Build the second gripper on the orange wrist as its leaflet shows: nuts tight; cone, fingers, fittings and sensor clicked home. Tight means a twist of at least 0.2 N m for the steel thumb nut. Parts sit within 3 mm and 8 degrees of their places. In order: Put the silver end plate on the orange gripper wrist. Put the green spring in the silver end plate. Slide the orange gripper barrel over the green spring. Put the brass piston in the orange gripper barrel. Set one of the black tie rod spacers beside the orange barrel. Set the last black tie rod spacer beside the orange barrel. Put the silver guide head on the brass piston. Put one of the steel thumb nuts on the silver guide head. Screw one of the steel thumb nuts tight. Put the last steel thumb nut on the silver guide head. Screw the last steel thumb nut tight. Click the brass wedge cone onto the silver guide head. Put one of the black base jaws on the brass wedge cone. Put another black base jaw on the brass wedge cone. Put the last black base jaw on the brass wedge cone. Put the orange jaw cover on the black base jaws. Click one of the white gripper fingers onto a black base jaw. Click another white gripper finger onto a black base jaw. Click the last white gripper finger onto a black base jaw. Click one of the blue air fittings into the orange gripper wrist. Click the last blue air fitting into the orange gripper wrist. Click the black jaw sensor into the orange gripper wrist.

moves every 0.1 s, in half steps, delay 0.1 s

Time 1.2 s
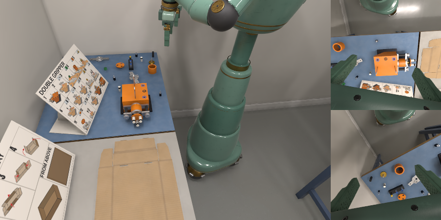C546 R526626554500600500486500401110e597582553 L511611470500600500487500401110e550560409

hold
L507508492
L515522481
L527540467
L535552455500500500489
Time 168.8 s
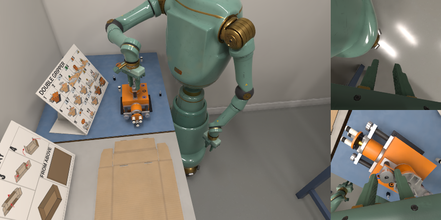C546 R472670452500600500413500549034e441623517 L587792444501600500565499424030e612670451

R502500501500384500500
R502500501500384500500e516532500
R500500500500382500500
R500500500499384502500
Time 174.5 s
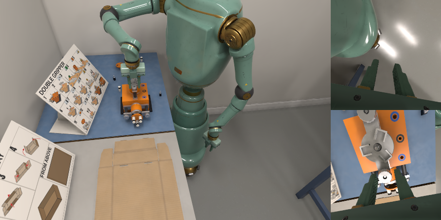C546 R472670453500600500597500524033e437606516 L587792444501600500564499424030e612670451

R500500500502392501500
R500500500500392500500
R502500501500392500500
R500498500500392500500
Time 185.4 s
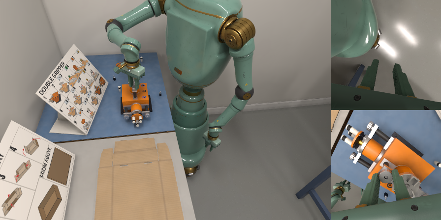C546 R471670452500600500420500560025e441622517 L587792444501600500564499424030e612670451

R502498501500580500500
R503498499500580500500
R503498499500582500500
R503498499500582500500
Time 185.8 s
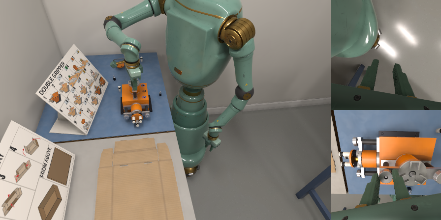C546 R471670453500600500468499595025e439618517 L587792444501600500564499424030e612670451

R501498498498582499500
R501498498498576499500
R501498498500546500500
R501498498500518500500
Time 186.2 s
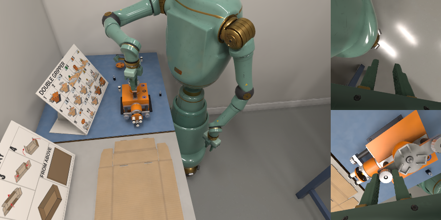C546 R471670453500600500526500597026e438613517 L587792444501600500564499424030e612670451

hold
hold
R500498500500500500510
R500498500500500500508
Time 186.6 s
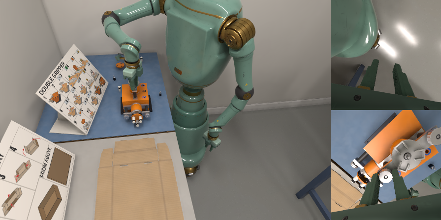C546 R471670453500600501533500594025e438612516 L587792444501600500564499424030e612670451

R500500500
hold
hold
hold
Re505524503
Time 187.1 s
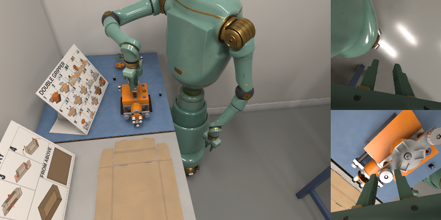C546 R471670452500600501533499594033e438612516 L587792444501600500564499424030e612670451

Re513554505
Re520568504
Re526570503
Re531568501
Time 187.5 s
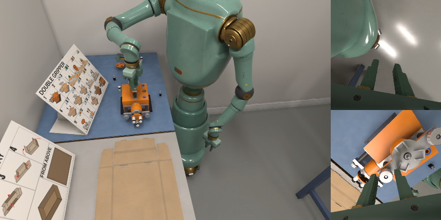C546 R471670452500600501533499594033e440622517 L587792444501600500564499424030e612670451

R500500500e535564498
Re536558497
Re534550496
hold
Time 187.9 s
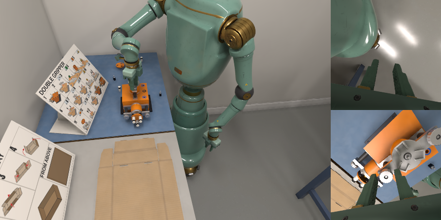C546 R471670452500600501533499594033e448635517 L587792444500600500564500424030e612670451

hold
hold
R499478502
R494458506e468450501
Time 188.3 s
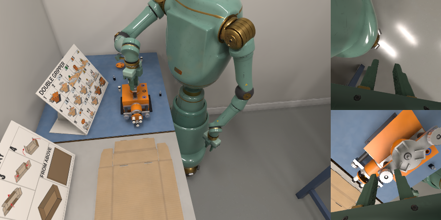C546 R471670452500600501533499594033e450639517 L587792444501600500564499424030e612670451

R475458525499500502500e453440524
R453470550501500503500e446442553
R432484575503500504500e447458581
R418494588503500504500e460480599
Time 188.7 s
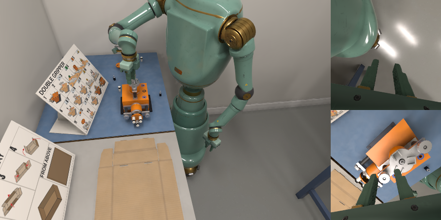C546 R466662458498600500533500594033e441627522 L588792444500600500564500424030e612670451

R410498595502502505500e473492608
R407498595503502506500e484496610
R409500596503500506500e493496605
R409500596505500507503e499494602
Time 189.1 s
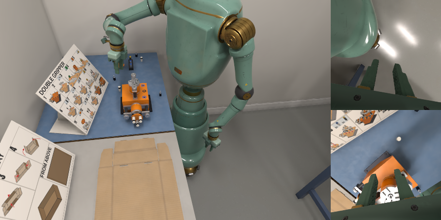C546 R447661477495600501534501594033e435625545 L587792444501600500565499424030e612670451

R406498599504502509500e508496600
R407498597504502509500
R409500596504500509500
R407500597504500509500
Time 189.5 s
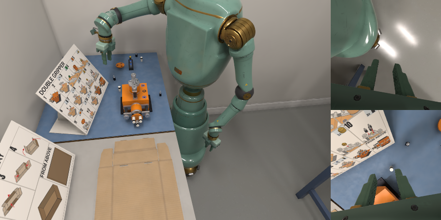C546 R428661498489599504535500594036e436624566 L587792444501600500565499424030e612670451

R407498597504502509500e524492570
R409498596504502509500e524492561
R409498596504502509500
R407498595504500509500
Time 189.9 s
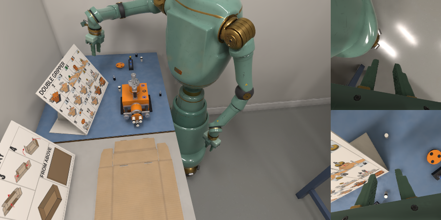C546 R408661519484598506535500594036e441622582 L587792444501600500564499424030e612670451

R407498597503500511500
R409498596503502511500
R410498595504502509500
R407498595504502509500
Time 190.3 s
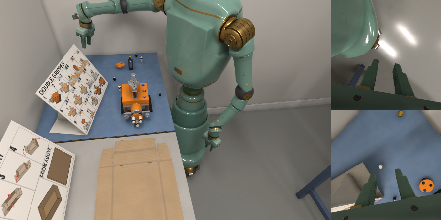C546 R388661540477597508536500593036e445618591 L587792444501600500565499424030e612670451

R407498595503502511500e504504502
R409502596503500511500
R412518591502500508500
R420538582502502508500
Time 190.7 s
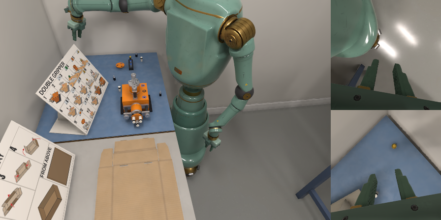C546 R368660561472595511536500593036e445618591 L587792444501600500564499424030e612670451

R441568559502502508500
R465588536503500506500
R483590516503500506500
R494584503503502506500
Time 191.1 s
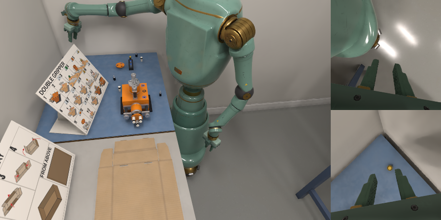C546 R355673574468594512537500593036e443623584 L587792444501600500564499424030e612670451

R499574497502502505500
R502562496
R501548498501500503500
R501534498
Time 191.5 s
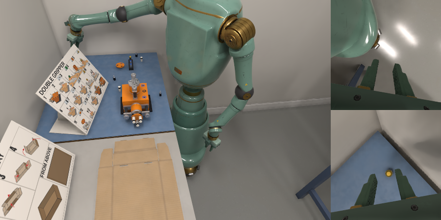C546 R354689575466593513537500593036e443628580 L587792444501600500564499424030e612670451

R501516498
hold
R501500498
hold
